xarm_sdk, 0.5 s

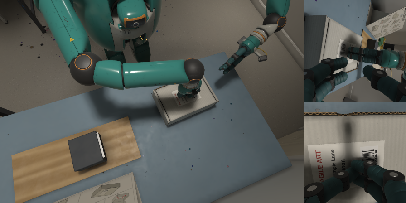R 479 95 93, 0 23 -97, 4 97 23, 0, tips 0 -4 143, 12 2 146, -12 2 145. L 468 250 181, 21 -87 -44, 9 -44 90, 22, tips 0 20 146, 12 -19 147, -12 -19 147. Base. Camera 644 -191 742, -29 19 -94, 44 90 4
right.set_servo_cartesian([479.1, 95.4, 93.3, 166.9, -0.6, 177.6])
right.set_gripper_position(0)
right.move_thumb(0.0, -4.3, 143.4)
right.move_index(11.5, 1.9, 145.6)
right.move_middle(-11.5, 1.8, 145.5)
left.set_servo_cartesian([468.0, 250.0, 181.4, 116.4, -0.8, 13.3])
left.set_gripper_position(146)
left.move_thumb(0.0, 19.9, 145.5)
left.move_index(11.5, -19.0, 146.8)
left.move_middle(-11.5, -18.7, 146.5)
base.move(0.0, 0.0, 0.0)

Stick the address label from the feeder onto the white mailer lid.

right.set_servo_cartesian([480.9, 132.7, 93.0, 166.8, -0.6, 177.6])
right.move_thumb(0.0, 1.9, 140.2)
right.move_index(11.5, -3.7, 143.1)
right.move_middle(-11.5, -4.0, 143.2)
left.set_servo_cartesian([467.8, 250.3, 182.1, 116.4, -0.9, 13.3])
left.move_thumb(0.0, 20.0, 145.5)
left.move_index(11.5, -19.8, 146.6)
